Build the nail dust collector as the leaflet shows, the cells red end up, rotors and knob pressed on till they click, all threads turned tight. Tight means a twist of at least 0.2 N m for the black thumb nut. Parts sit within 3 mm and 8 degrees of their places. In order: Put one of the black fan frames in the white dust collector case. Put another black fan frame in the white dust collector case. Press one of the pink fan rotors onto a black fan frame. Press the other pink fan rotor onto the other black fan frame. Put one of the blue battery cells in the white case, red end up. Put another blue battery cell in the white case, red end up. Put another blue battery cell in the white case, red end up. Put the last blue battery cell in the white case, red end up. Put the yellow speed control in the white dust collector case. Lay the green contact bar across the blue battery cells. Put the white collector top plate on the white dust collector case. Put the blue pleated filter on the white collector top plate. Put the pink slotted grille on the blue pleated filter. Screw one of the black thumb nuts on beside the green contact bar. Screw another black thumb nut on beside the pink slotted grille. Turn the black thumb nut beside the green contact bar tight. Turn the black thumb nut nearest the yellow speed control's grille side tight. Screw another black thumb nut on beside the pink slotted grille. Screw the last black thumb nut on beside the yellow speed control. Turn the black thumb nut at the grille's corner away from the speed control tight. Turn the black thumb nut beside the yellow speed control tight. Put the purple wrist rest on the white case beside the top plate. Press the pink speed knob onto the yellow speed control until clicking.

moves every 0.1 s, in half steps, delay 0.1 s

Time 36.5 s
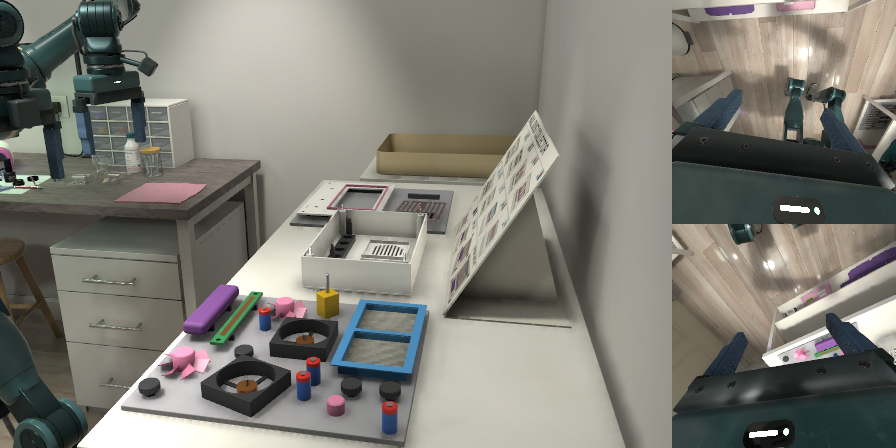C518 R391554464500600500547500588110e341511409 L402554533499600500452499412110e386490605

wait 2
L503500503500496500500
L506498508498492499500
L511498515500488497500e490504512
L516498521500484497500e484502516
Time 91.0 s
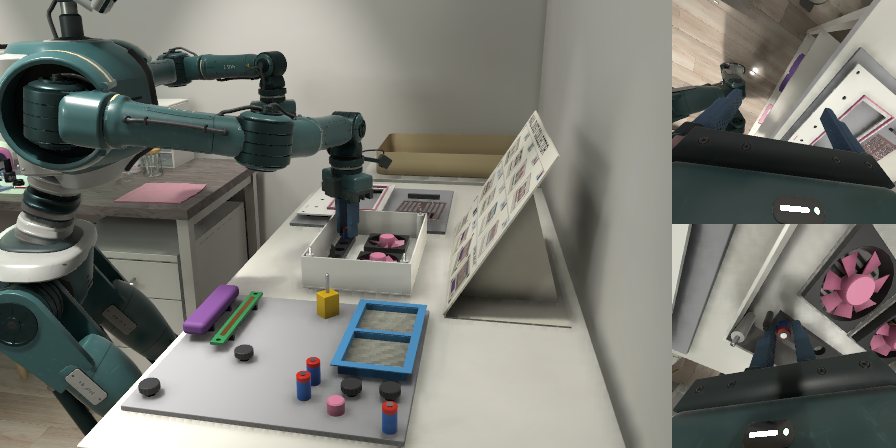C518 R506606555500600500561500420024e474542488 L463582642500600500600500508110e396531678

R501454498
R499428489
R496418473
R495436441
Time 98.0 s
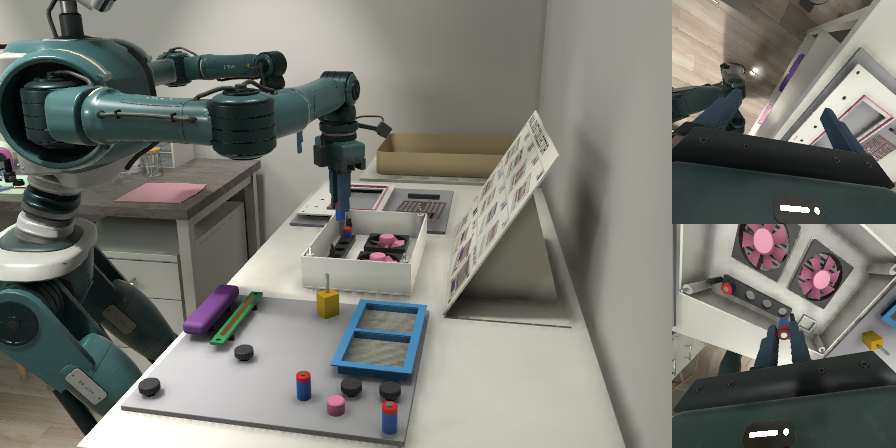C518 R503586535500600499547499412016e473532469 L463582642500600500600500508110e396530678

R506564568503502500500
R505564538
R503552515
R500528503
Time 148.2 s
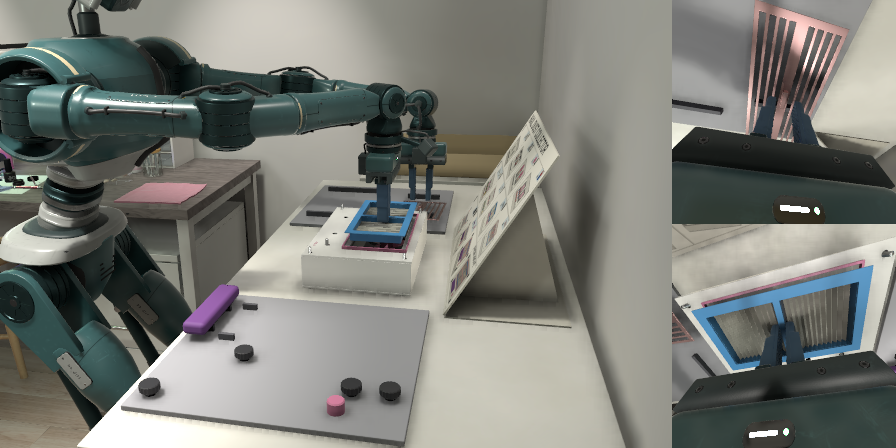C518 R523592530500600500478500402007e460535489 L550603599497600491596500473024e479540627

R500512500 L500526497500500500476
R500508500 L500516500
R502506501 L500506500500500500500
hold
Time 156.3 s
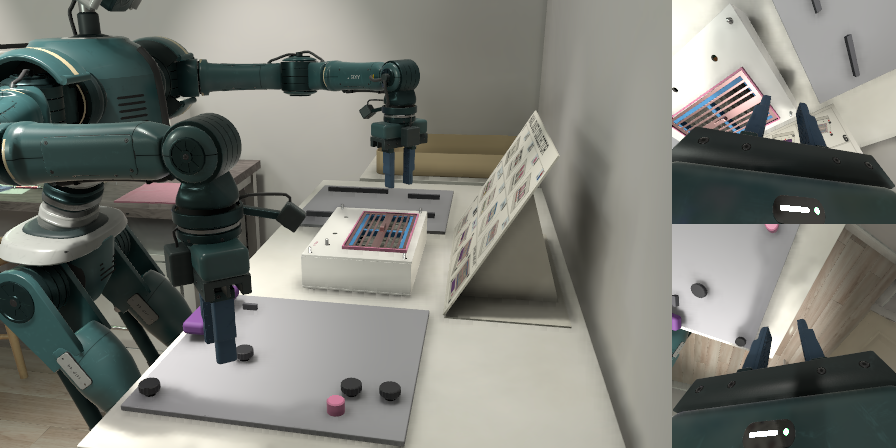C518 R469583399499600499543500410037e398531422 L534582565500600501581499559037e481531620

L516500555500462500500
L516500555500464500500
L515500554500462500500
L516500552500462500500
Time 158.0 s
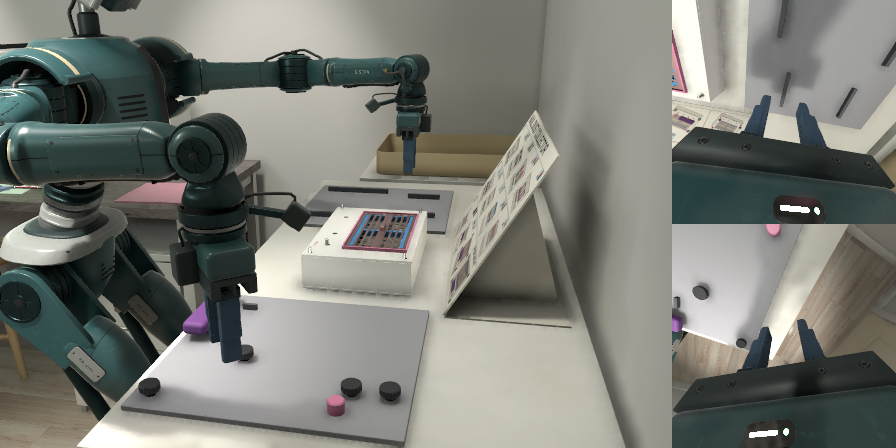C518 R474583402500600499546500411037e402531422 L541581597499600501523499597037e476531636

B499501558
B499501564
B500501562
B499500554
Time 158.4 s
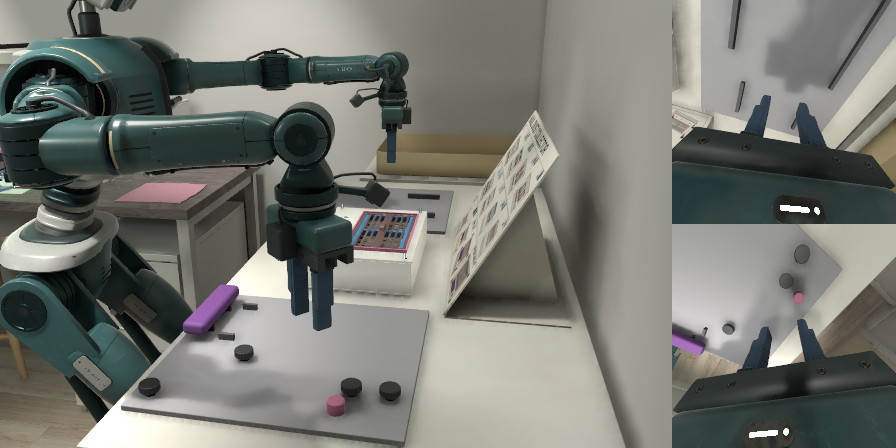C518 R499583421500600499561500421037e425531428 L531582625499600501506499600037e461531651

B499500540
B500500522
hold
hold
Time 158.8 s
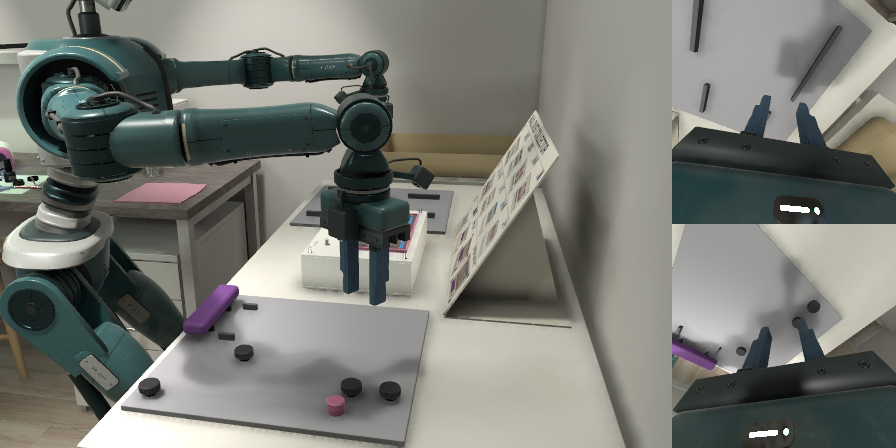C518 R510583431499600499567500426037e435531432 L525582637499600500498500600037e453531657

hold
hold
hold
hold
R501502498
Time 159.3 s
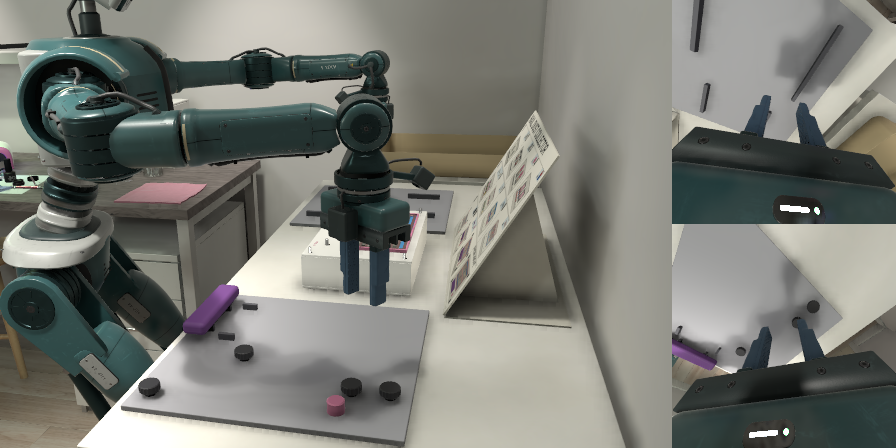C518 R509583430500600499567500426037e435531432 L526582636499600501498499600037e453531657

R505512491
R510526482
R514546470
R522558461
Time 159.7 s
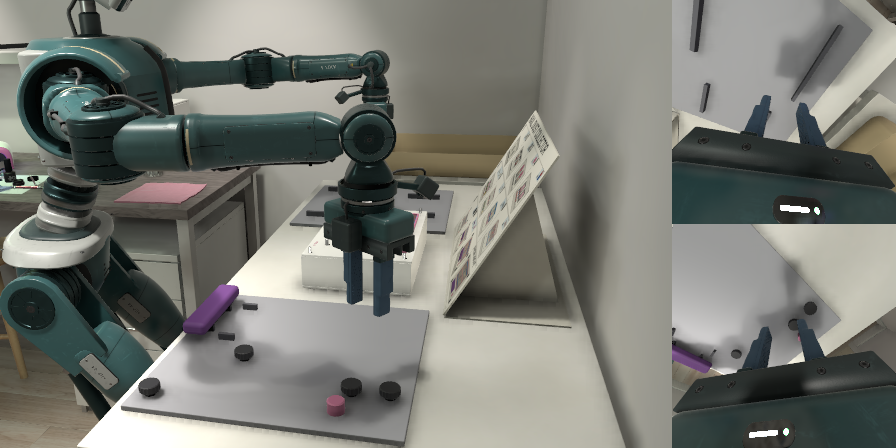C518 R511588427499600499567500426037e437532433 L525582636499600501498499600037e453531657

R524566455
R523564457
R518550466
R514532477
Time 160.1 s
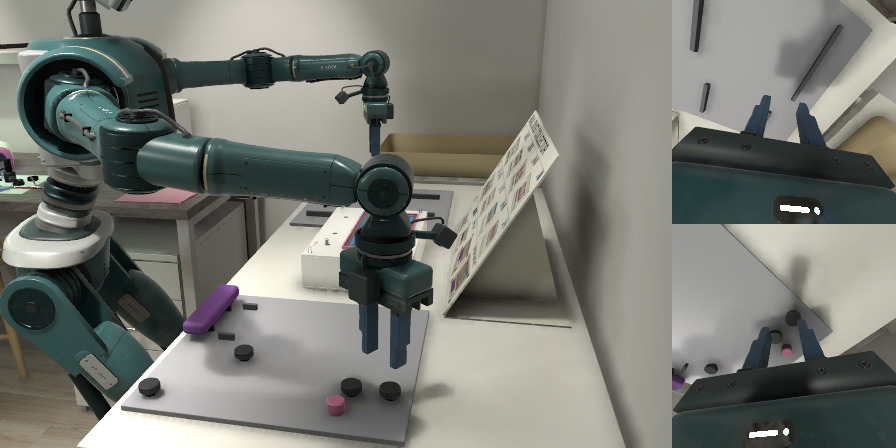C518 R515601418499600499567500426037e444536438 L526582636499600501498499600037e453531657

R506516489
hold
hold
hold
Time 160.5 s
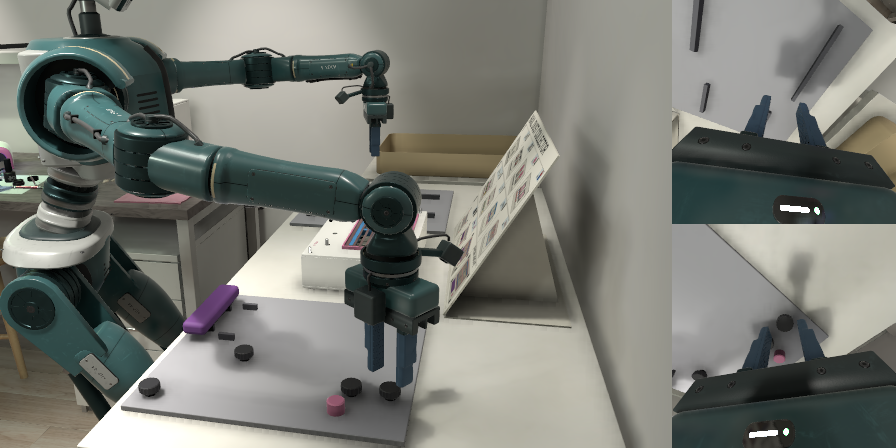C518 R516603417499600499567500426037e445537439 L525582636499600501498499600037e453531657

R501512498
R501526498
R500530500
R500524500
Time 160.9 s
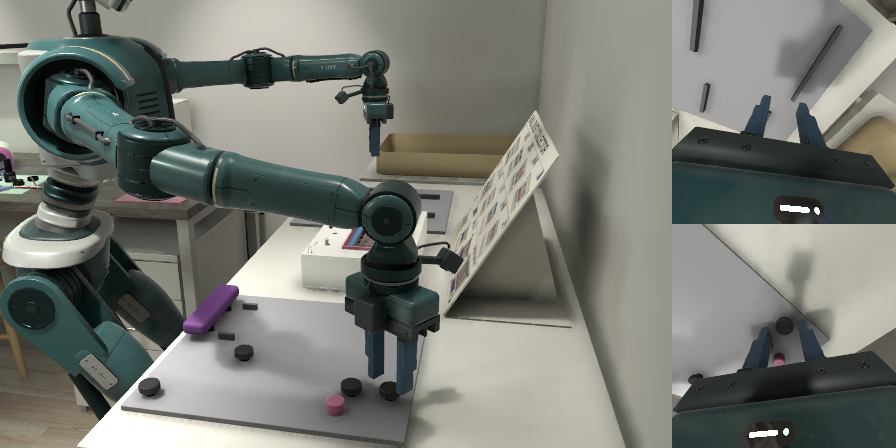C518 R516607417499600499567500426037e446539440 L526582636499600501498499600037e453531657

R500514500
hold
hold
R500500500500500500463
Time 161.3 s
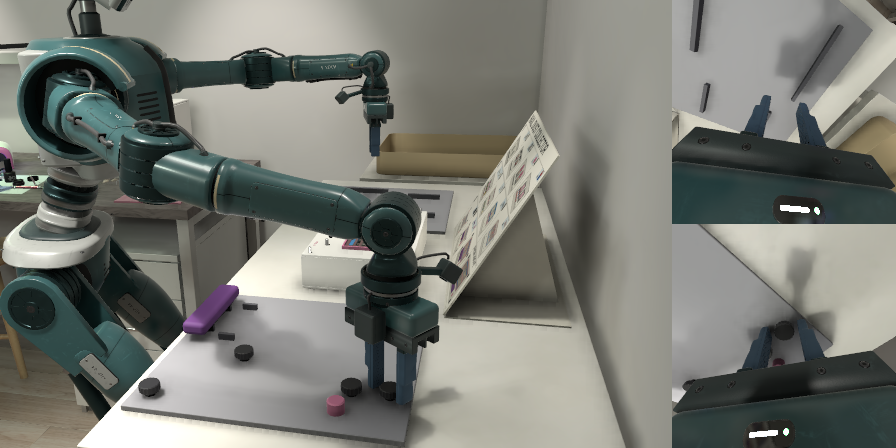C518 R516609417499600499567500426037e446540440 L525582636499600501498499600037e453531657

hold
hold
hold
hold
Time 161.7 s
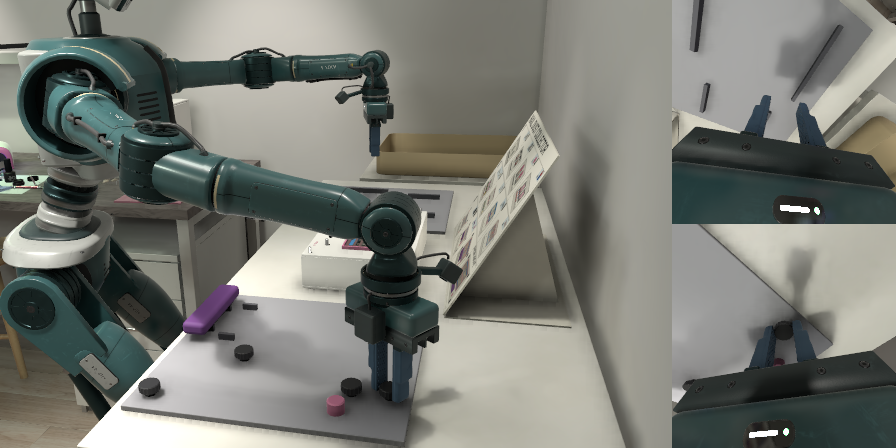C518 R516609417499600499567500426025e446540440 L525582636499600501498499600037e453531657

hold
R500478500
R499456504
R496440530
R494440563
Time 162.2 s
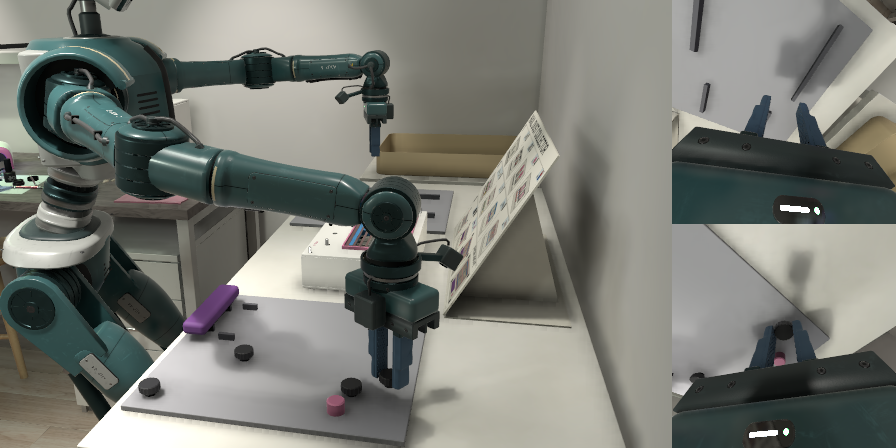C518 R516601419500600499567500426025e444537438 L525582636499600501498499600037e453531657

R493454590500502500500
R491472604
R489484610
R489488610502502501500
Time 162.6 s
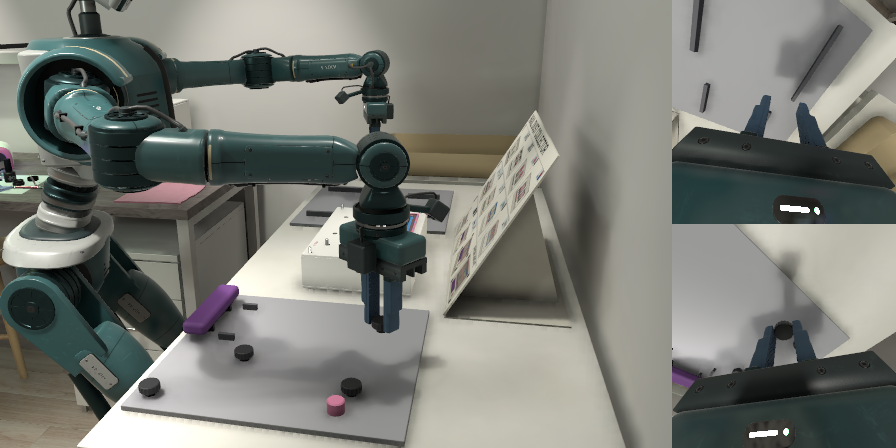C518 R514594440500600499566499425025e440534435 L525582636499600501498499600037e453531657

R490490612
R491492614502502501500e519494511
R491492614
R491490614500502500500
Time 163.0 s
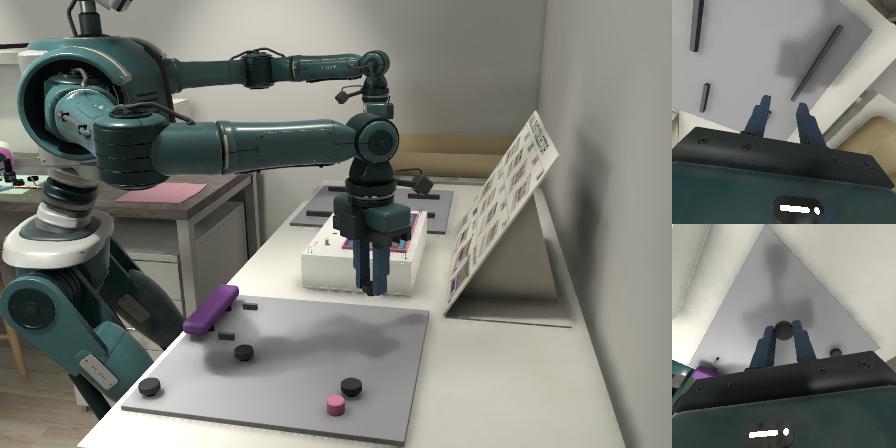C518 R512592463500600499565499424025e443534437 L525582636499600501498499600037e453531657

R490490612500502500500
R490490612
R492490610502502501500
R492490610
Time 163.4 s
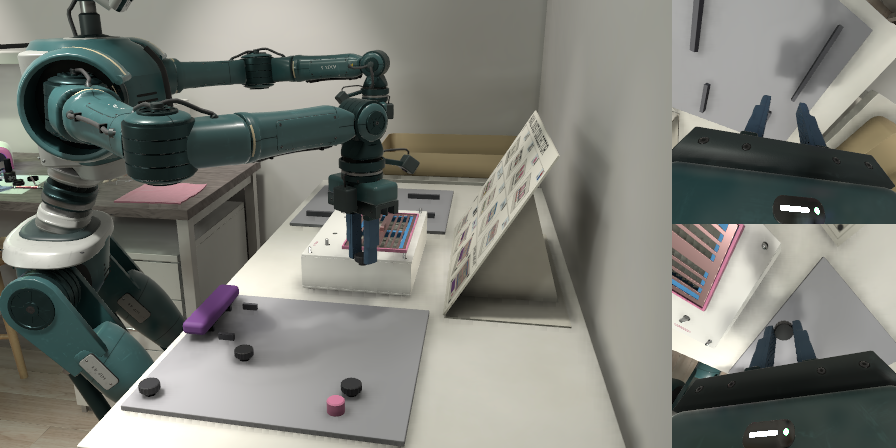C518 R510590487500600499564499423025e450534442 L525582636499600501498499600037e453531657

R492490613
R489490613500502500500
R489488613e548492555
R490490612
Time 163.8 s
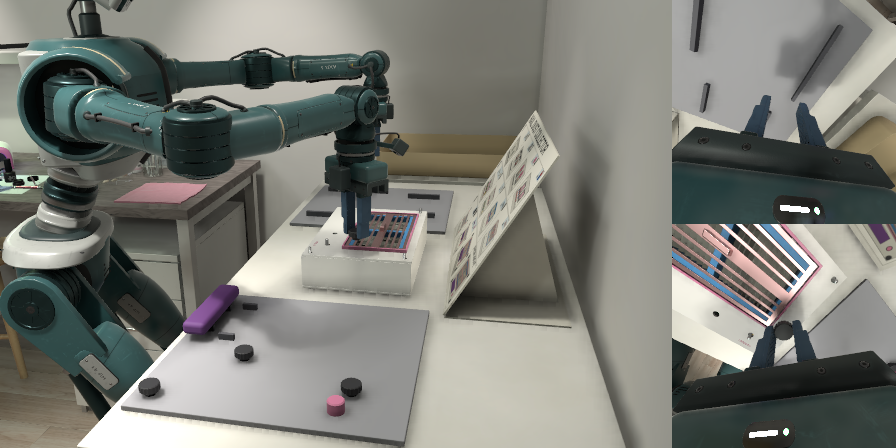C518 R508588510500600499563499422025e460534453 L525582636499600501498499600037e453531657

R492490613501502498500
R490490612
R490490612
R490490612500502500500
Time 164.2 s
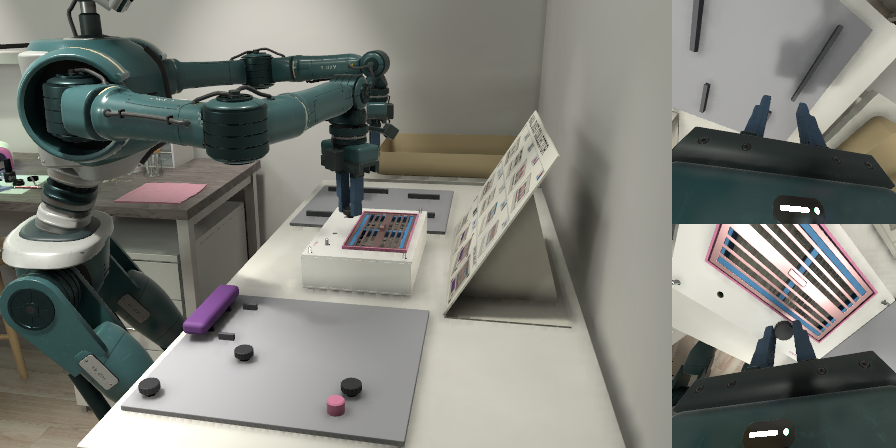C518 R507586534500600500562499422025e470533469 L525582636499600501498499600037e453531657

R490492612
R490492612
R490500609
R491510602503502500500
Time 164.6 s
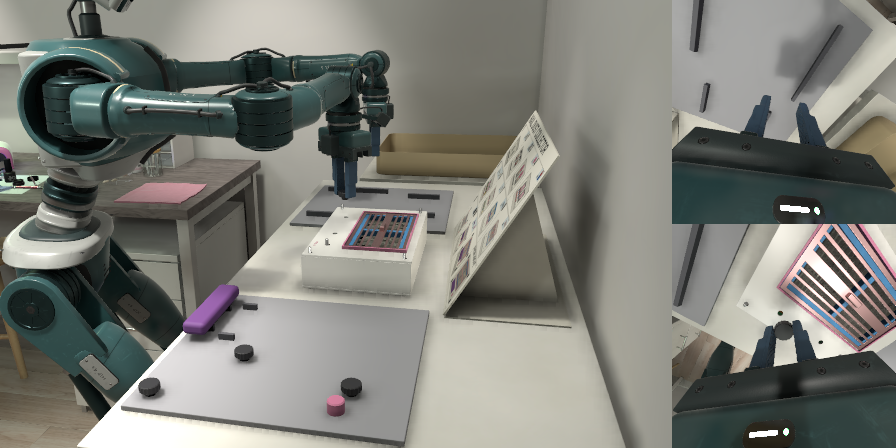C518 R505584557500600499562499421025e476533488 L525582636499600501498499600037e453531657

R494526573
R498534540
R498524514
R499508504500500500500
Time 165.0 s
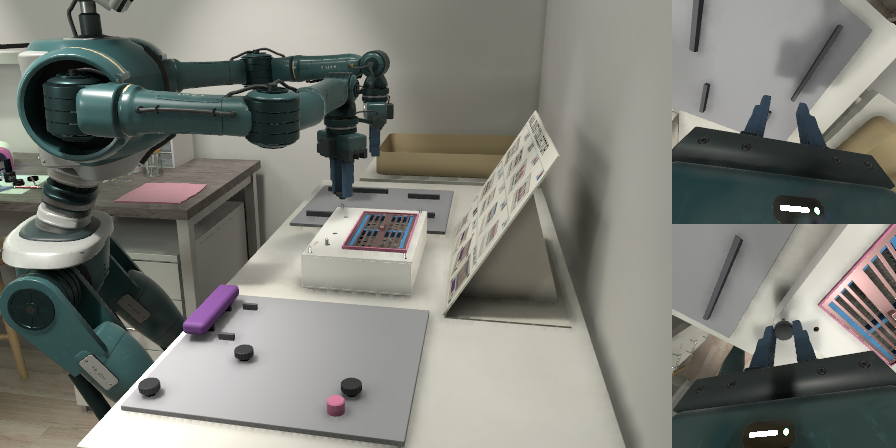C518 R504590568500600500561500421025e477536498 L526582636499600501498499600037e453531657

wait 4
R501500498
hold
hold
hold
R500506497
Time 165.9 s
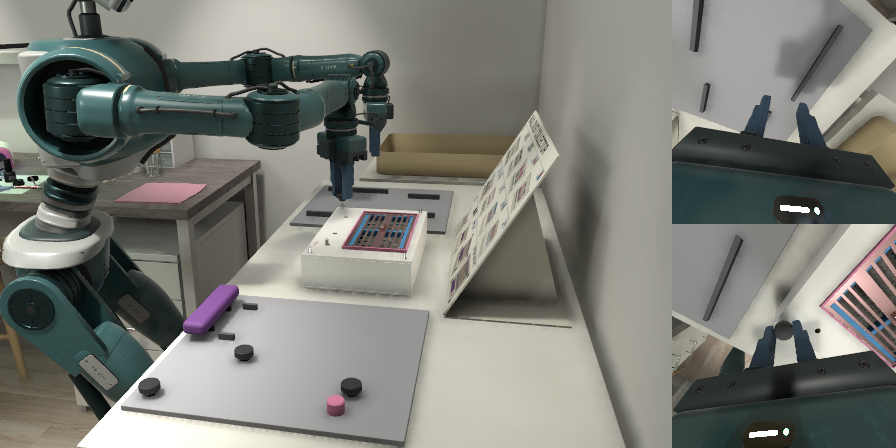C518 R504590568500600500561500421025e477536498 L525582636499600501498499600037e453531657

R501510496
R503512497
R500510500
R499510502
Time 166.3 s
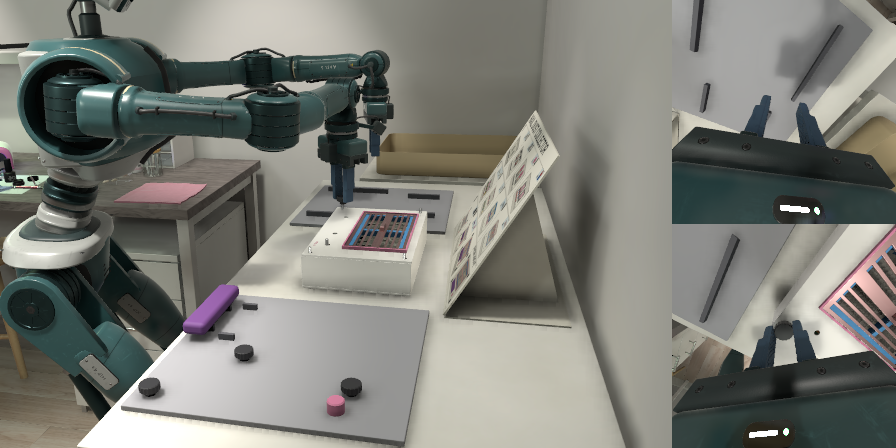C518 R504592567500600500561500421025e477537497 L525582636499600501498499600037e453531657

R500508500
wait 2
R500500500
R500494500
R499494502
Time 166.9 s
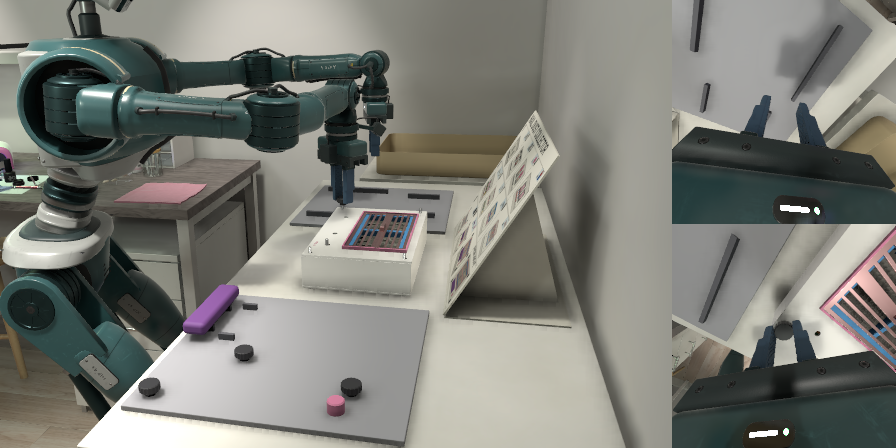C518 R504592567500600500561500421025e477537497 L525582636499600501498499600037e453531657

hold
R499502502
R499506502
R500510500
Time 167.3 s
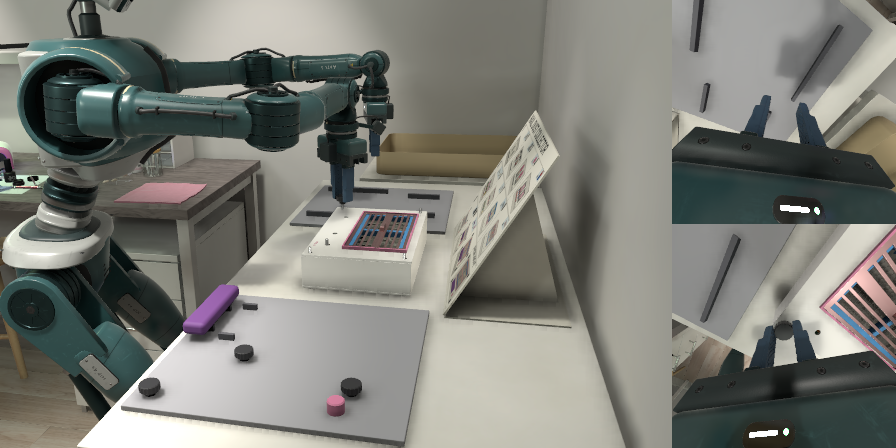C518 R504591567500600500561500421025e477537497 L525582636499600501498499600037e453531657

R500508500
R500504500501500498500
hold
hold
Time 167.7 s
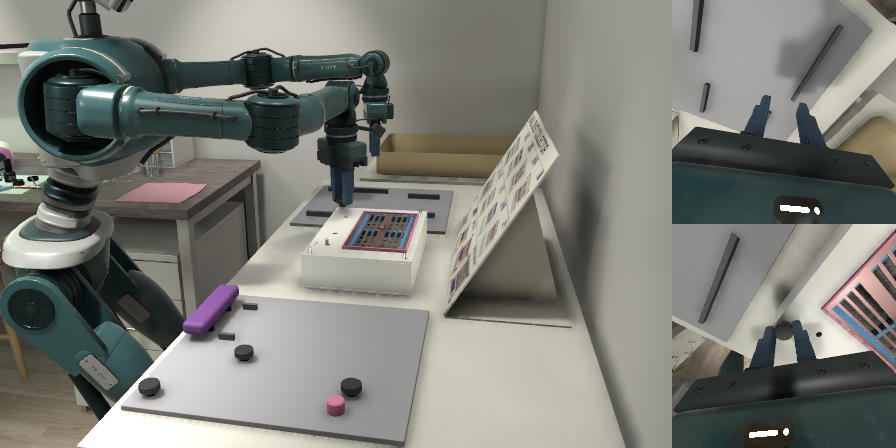C518 R504593567501600500561500421025e477537497 L525582636499600501498499600037e453531657

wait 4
R499500502
hold
hold
R500504500
R500506500500500500511
R502506501
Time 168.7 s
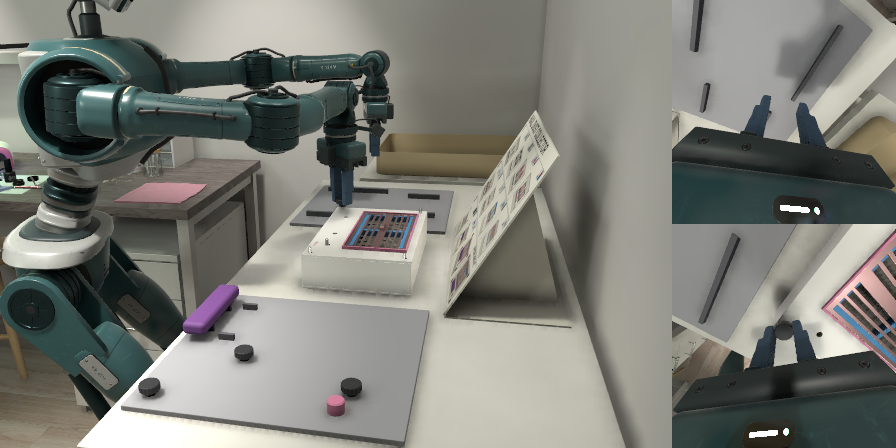C518 R504593567501600500561500421025e477537497 L525582636499600501498499600037e453531657

hold
R500500500
R498496499
R498478499
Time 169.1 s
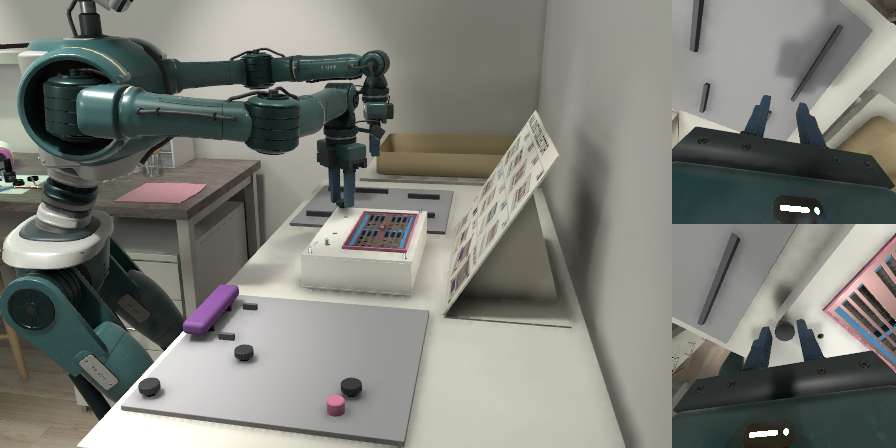C518 R504594568501600500561500421036e477537497 L525582636499600501498499600037e453531657

R496458492
R484454460
R469464425500498500500
R461484403
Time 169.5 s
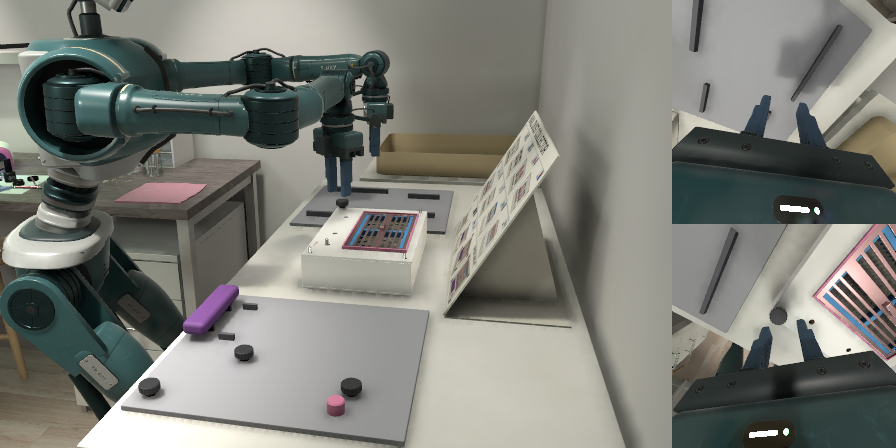C518 R501585560501600500561500421036e476534488 L525582637499600501498499600037e453531657

R456502396499498502500
R455514395
R455516395
R455516395499498502500
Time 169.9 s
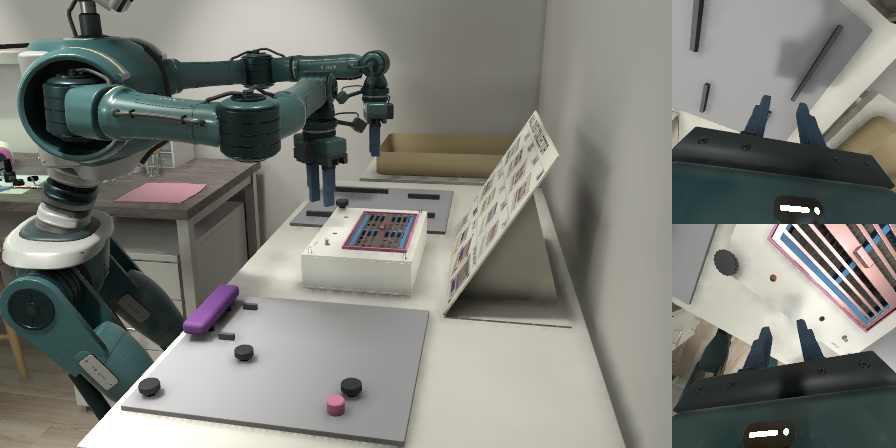C518 R491587538501600500562500421036e469535467 L525582636499600501498499600037e453531657

R453516394
R453518394
R455516392499498502500e421494408
R456516396
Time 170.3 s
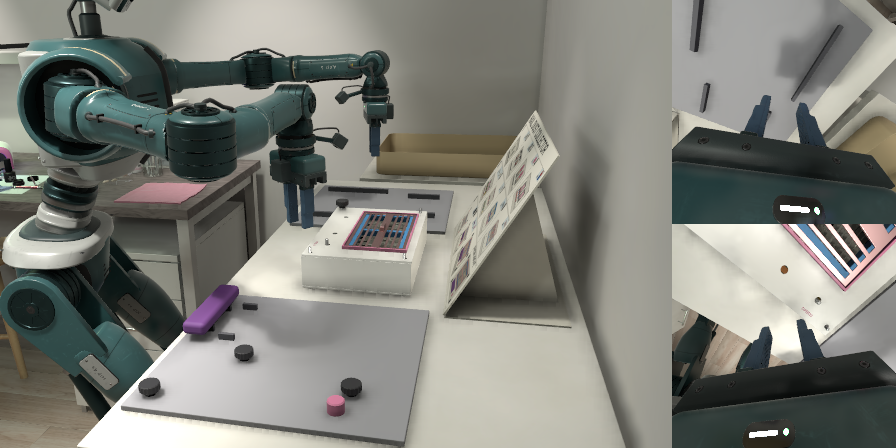C518 R482590516501600500563500422036e454535446 L525582636499600501498499600037e453531657

R455516395
R455516395
R456514393499498502500
R455514395
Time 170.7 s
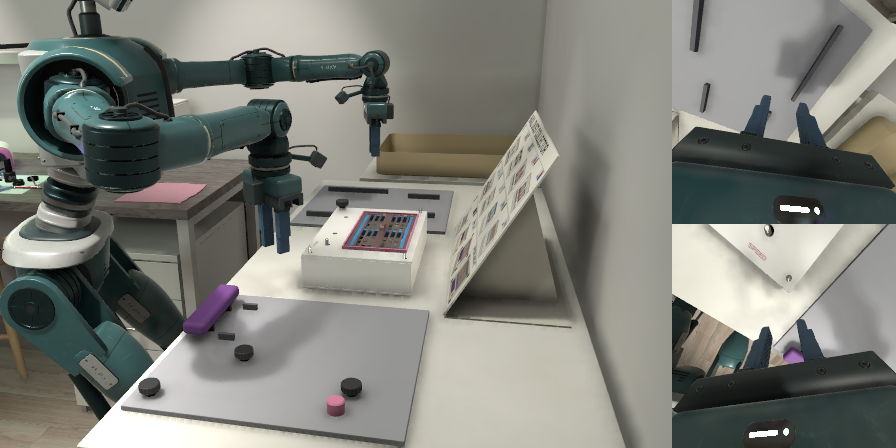C518 R472593494500600500564500423036e432534431 L525582636499600501498499600037e453531657

R455514395500498500500
R455514395500498500500
R455514398
R456516396499498502500
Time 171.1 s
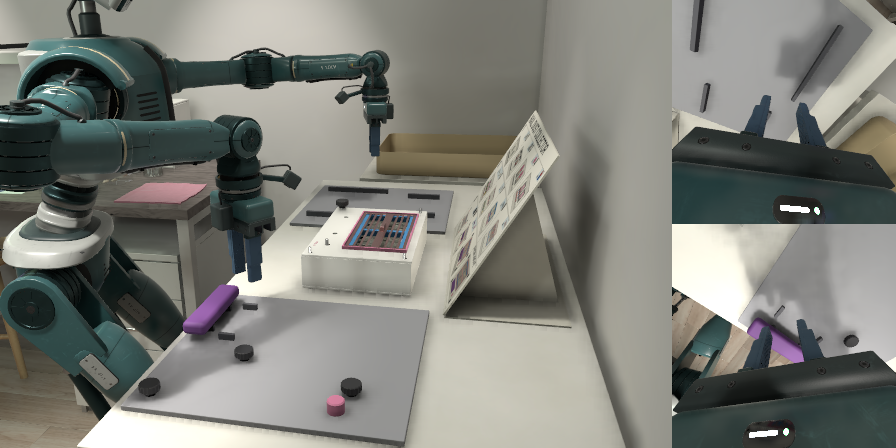C518 R463596473500600500565500424036e407529424 L525582636499600501498499600037e453531657

R455516395
R455514395e403482508
R454514396500498500500e406486513
R456514396e419486516
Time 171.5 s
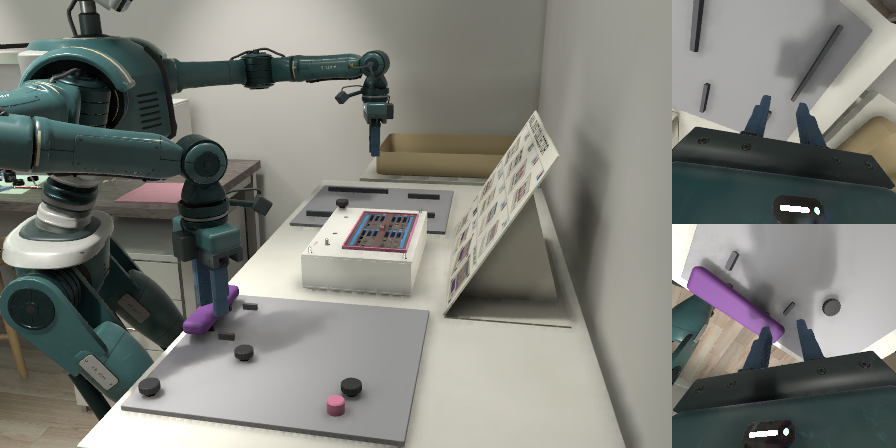C518 R453599451500600500566500425036e385525425 L525582636499600501498499600037e453531657

R455514395e433484517
R456514396499498502500e448486516
R458514403e460488514
R466510422e470494511
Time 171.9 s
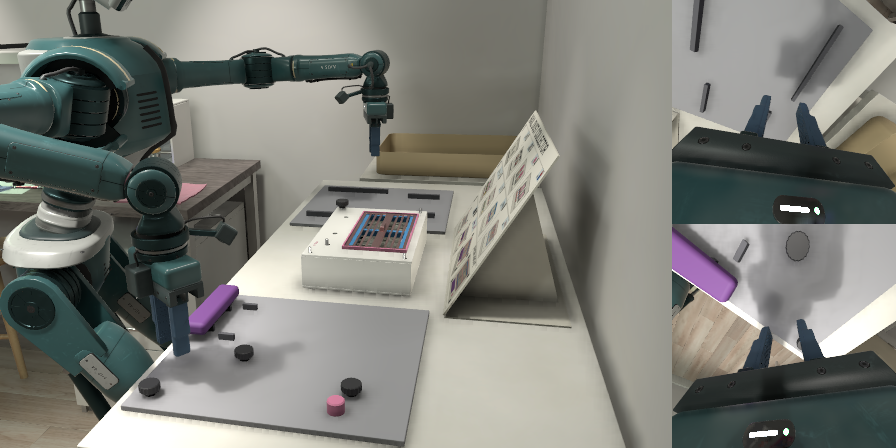C518 R444602430499600500567501425036e373522428 L525582636499600501498499600037e453531657

R476506444
R487504471
hold
R498500499
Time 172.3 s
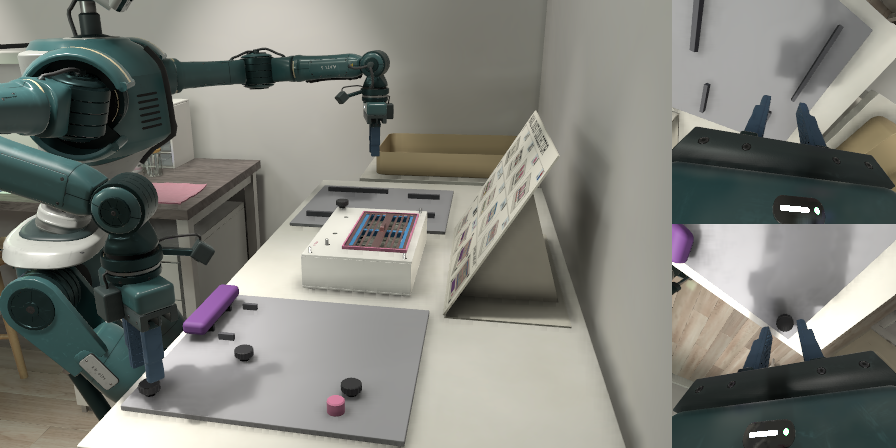C518 R441602422499600500567500426036e371522429 L525582636499600501498499600037e453531657

hold
R500502500
R502514501
R503526500
R501528498
